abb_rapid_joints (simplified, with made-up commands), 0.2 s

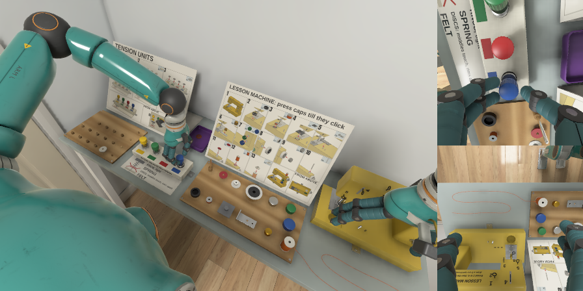R joints -54 104 91 105 -71 101 112, 355 -467 245, 0 0 -100, 0 100 0, 126, tips 0 -75 146, 12 74 147, -12 74 147. L joints 129 49 -107 110 -75 62 67, 437 66 74, 0 0 -100, 98 -22 0, 27, tips 0 23 145, 12 -22 147, -12 -21 147. Torso joints 423. Base. Camera 78 -225 656, 61 25 -75, 44 -90 6
T_ROB_R: MoveAbsJ [-53.7,103.6,91.3,104.9,-70.9,101.4,111.8], v10, fine, tool0;
T_ROB_R: g_MoveTo 126.1;
T_ROB_R: Set_thumb [0.0,-74.9,145.6];
T_ROB_R: Set_index [11.5,73.6,146.7];
T_ROB_R: Set_middle [-11.5,73.6,146.7];
T_ROB_L: MoveAbsJ [128.8,49.4,-107.5,110.5,-74.7,62.0,67.0], v10, fine, tool0;
T_ROB_L: g_MoveTo 26.9;
T_ROB_L: Set_thumb [0.0,22.6,145.3];
T_ROB_L: Set_index [11.5,-21.5,146.8];
T_ROB_L: Set_middle [-11.5,-21.2,146.9];
Set_torso [423.0];
Set_base [0.0,0.0,0.0];

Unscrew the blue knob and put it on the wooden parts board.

T_ROB_R: MoveAbsJ [-53.6,103.5,91.3,104.9,-70.9,101.5,111.8], v10, fine, tool0;
T_ROB_L: MoveAbsJ [127.6,49.6,-105.9,110.5,-75.6,63.2,40.5], v40, fine, tool0;
T_ROB_L: g_MoveTo 26.6;
T_ROB_L: Set_thumb [0.0,22.8,145.7];
T_ROB_L: Set_index [11.5,-21.3,146.7];
T_ROB_L: Set_middle [-11.5,-20.6,146.8];
